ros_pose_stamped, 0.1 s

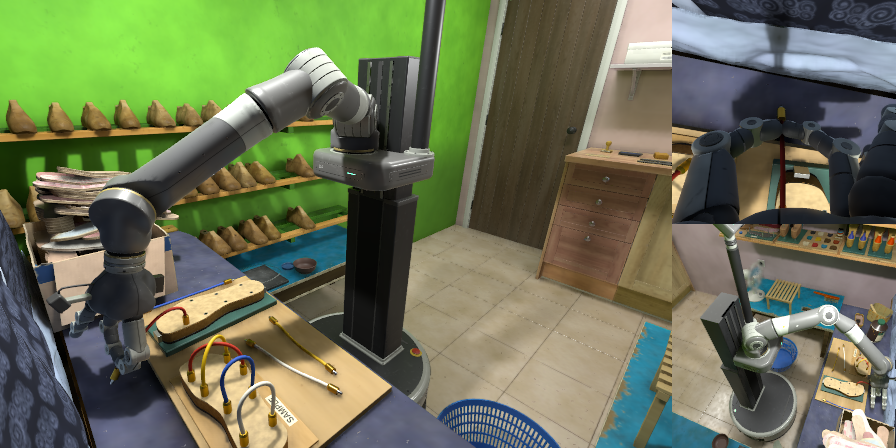R 784 128 44, 21 2 -98, 11 -99 0, 0, tips 0 -14 159, 30 123 158, 0 7 161, -30 123 158. Base. Camera 861 732 498, -66 -66 -36, -71 70 3
pose: {position: {x: 0.7839, y: 0.1282, z: 0.0442}, orientation: {x: -0.993, y: -0.055, z: -0.108, w: 0.006}}
gripper: {position: 0.0000}
thumb: {thumb_x: 0.0000, thumb_y: -0.0144, thumb_z: 0.1591}
index: {index_x: 0.0303, index_y: 0.1234, index_z: 0.1580}
middle: {middle_x: 0.0000, middle_y: 0.0067, middle_z: 0.1614}
ring: {ring_x: -0.0303, ring_y: 0.1233, ring_z: 0.1580}
base: {forward: 0.0000, left: 0.0000, turn_left: 0.000}

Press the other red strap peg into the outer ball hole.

pose: {position: {x: 0.7850, y: 0.1284, z: 0.0530}, orientation: {x: -0.993, y: -0.055, z: -0.107, w: 0.006}}
thumb: {thumb_x: 0.0000, thumb_y: 0.0006, thumb_z: 0.1491}
index: {index_x: 0.0303, index_y: 0.1154, index_z: 0.1640}
middle: {middle_x: 0.0000, middle_y: -0.0173, middle_z: 0.1444}
ring: {ring_x: -0.0303, ring_y: 0.1153, ring_z: 0.1640}
base: {forward: 0.0000, left: 0.0000, turn_left: 0.001}
